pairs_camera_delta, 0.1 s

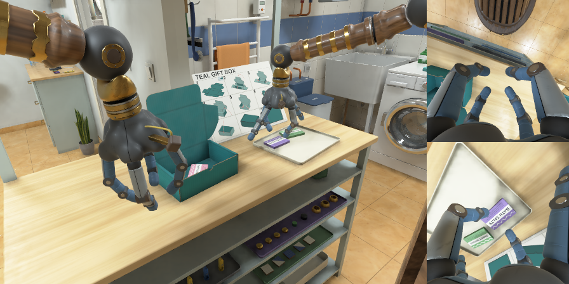R 253 -45 1093, 5 90 44, -59 -33 73, 59, tips 0 -40 178, 144 0 159, 0 39 178, -144 0 159. L -126 101 576, 15 85 51, 14 50 -86, 55, tips 0 37 179, 37 0 179, 0 -38 179, -37 0 179. Base. Camera 1377, -4 -90 -44

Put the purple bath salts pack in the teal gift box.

R: position x=+1 y=+8 z=+4 rotation rx=+0.0 ry=+0.3 rz=+0.7 grip=+5 thumb thumb_x=+0 thumb_y=-2 thumb_z=+1 index index_x=+2 index_y=+0 index_z=-2 middle middle_x=+0 middle_y=+3 middle_z=+1 ring ring_x=-1 ring_y=+0 ring_z=-1 | L: rotation rx=+0.0 ry=+0.1 rz=-0.1 grip=+1 thumb thumb_x=+0 thumb_y=+0 thumb_z=+0 index index_x=+0 index_y=+0 index_z=+1 middle middle_x=+0 middle_y=+0 middle_z=+0 ring ring_x=+1 ring_y=+0 ring_z=+0 | base forward=+0 left=+0 turn_left=+0.0
